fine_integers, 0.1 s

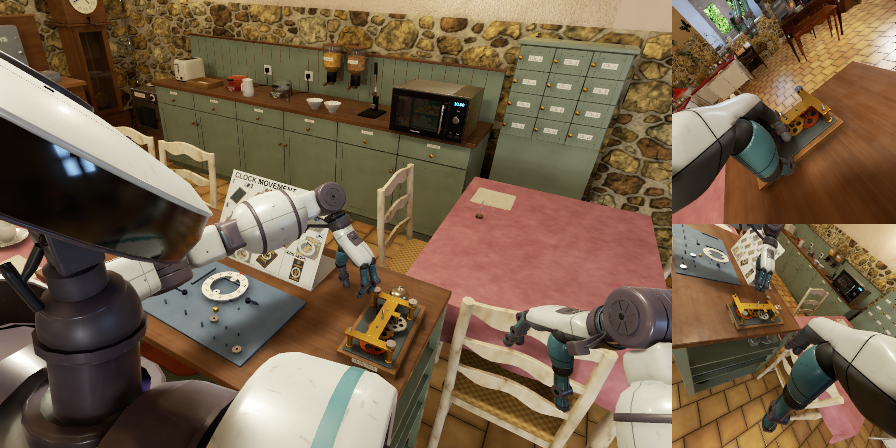R 496 -455 251, 0 0 -100, 87 50 0, 119, tips 21 -14 152, 30 130 154, 6 130 155. L 760 -47 124, 0 -2 -100, 34 94 -2, 30, tips 22 -33 153, 34 -84 154, 9 -83 154. Base. Camera -108 -245 837, 83 25 -50, 30 -95 3
49575,-45519,25081,-15727,-27178,42,11900,2130,-1361,15190,2994,12960,15360,575,13027,15451,75990,-4660,12387,5360,30942,-320,3011,2213,-3299,15274,3384,-8352,15445,897,-8348,15417,0,0,0

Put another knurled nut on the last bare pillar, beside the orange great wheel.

49539,-45560,25094,-15727,-27176,85,11900,2124,-1353,15192,2996,12954,15362,572,13022,15453,72140,-590,12388,3739,31232,-484,3047,2188,-3274,15275,3381,-8363,15443,899,-8286,15420,-2,-4,0
